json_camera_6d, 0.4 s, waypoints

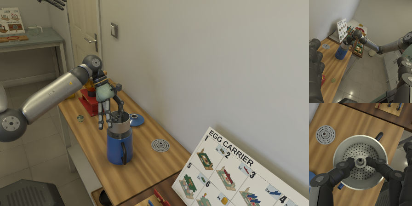R -153 55 909, 39 89 25, -48 42 -77, 14, tips 0 -17 144, 23 78 145, 0 15 146, -23 87 141. L -542 -539 1110, 61 56 -56, -63 -7 -77, 126, tips 0 76 145, 23 -74 147, 0 -74 147, -23 -74 147. Base. Camera 773, 7 -84 -54
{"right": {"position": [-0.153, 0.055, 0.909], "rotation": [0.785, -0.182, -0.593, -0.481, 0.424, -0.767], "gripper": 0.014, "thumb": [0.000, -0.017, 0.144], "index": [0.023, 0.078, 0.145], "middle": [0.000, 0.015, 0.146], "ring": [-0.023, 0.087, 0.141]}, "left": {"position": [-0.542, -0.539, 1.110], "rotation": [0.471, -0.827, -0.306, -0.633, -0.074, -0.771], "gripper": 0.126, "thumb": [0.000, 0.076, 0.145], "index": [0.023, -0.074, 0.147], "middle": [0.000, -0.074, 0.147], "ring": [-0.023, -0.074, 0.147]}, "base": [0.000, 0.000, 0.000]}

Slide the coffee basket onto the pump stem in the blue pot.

{"right": {"position": [-0.151, 0.060, 0.911], "rotation": [0.789, -0.179, -0.588, -0.481, 0.418, -0.771], "gripper": 0.000, "thumb": [0.000, -0.001, 0.138], "index": [0.023, 0.078, 0.145], "middle": [0.000, -0.009, 0.135], "ring": [-0.023, 0.089, 0.140]}, "left": {"position": [-0.542, -0.539, 1.110], "rotation": [0.471, -0.827, -0.306, -0.633, -0.075, -0.771], "gripper": 0.126, "thumb": [0.000, 0.076, 0.145], "index": [0.023, -0.074, 0.147], "middle": [0.000, -0.074, 0.147], "ring": [-0.023, -0.074, 0.147]}, "base": [0.000, 0.000, 0.000]}
